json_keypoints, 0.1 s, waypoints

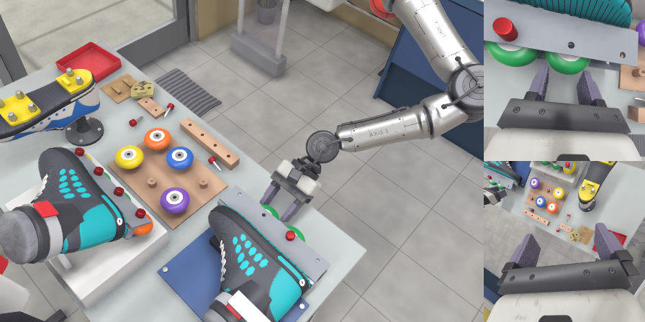R 485 -192 392, 54 43 -72, 56 -82 -7, 94. L 549 394 58, 77 -1 -64, -1 -100 0, 50. Camera 988 645 865, -47 -39 -79, -69 72 6
{"right": {"points": [419.8, -243.8, 478.6, 452.6, -145.3, 395.8, 516.8, -239.2, 388.0]}, "left": {"points": [456.8, 395.1, 135.6, 548.3, 359.2, 58.4, 549.0, 429.3, 58.4]}}

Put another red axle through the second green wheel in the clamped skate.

{"right": {"points": [419.8, -244.0, 479.0, 452.6, -145.5, 396.2, 516.9, -239.3, 388.4]}, "left": {"points": [442.9, 391.2, 139.2, 534.8, 355.4, 62.5, 535.2, 425.5, 62.3]}}
